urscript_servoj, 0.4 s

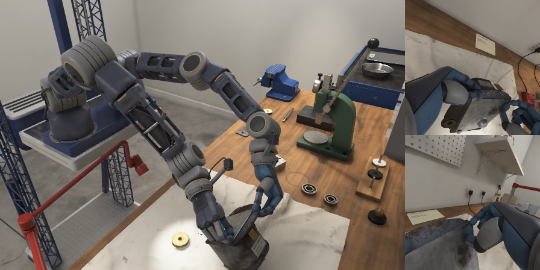R joints 19 54 22 89 44 -47 -2, 915 -264 146, 71 1 -71, 37 -86 36, 0, tips 15 30 89, 15 49 91, 6 36 59, -8 34 52. L joints 4 77 51 42 -8 37 59, 926 -161 154, -6 -96 -28, -74 -14 66, 0, tips 12 -34 104, 17 -45 104, 4 -45 105, -10 -45 102. Torso joints 626. Camera 1123 -674 704, -48 70 -54, 83 56 -1
servoj([0.3400, 0.9439, 0.3882, 1.5567, 0.7737, -0.8247, -0.0387]) # right
rq_move(254) # right
set_thumb([0.015, 0.030, 0.089]) # right
set_index([0.015, 0.049, 0.091]) # right
set_middle([0.006, 0.036, 0.059]) # right
set_ring([-0.008, 0.034, 0.052]) # right
servoj([0.0698, 1.3427, 0.8850, 0.7342, -0.1336, 0.6390, 1.0365]) # left
rq_move(255) # left
set_thumb([0.012, -0.034, 0.104]) # left
set_index([0.017, -0.045, 0.104]) # left
set_middle([0.004, -0.045, 0.105]) # left
set_ring([-0.010, -0.045, 0.102]) # left
set_torso([0.626])

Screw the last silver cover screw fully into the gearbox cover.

servoj([0.3717, 1.0234, 0.6209, 1.2584, 1.5605, -0.9817, -0.1730]) # right
rq_move(255) # right
set_thumb([0.016, 0.036, 0.086]) # right
set_index([0.016, 0.042, 0.088]) # right
set_middle([0.006, 0.036, 0.054]) # right
set_ring([-0.008, 0.034, 0.050]) # right
servoj([0.0623, 1.3493, 0.8778, 0.7325, -0.1370, 0.6394, 1.0412]) # left
set_thumb([0.013, -0.071, 0.080]) # left
set_index([0.016, -0.027, 0.094]) # left
set_middle([0.004, -0.035, 0.099]) # left
set_ring([-0.009, -0.038, 0.099]) # left
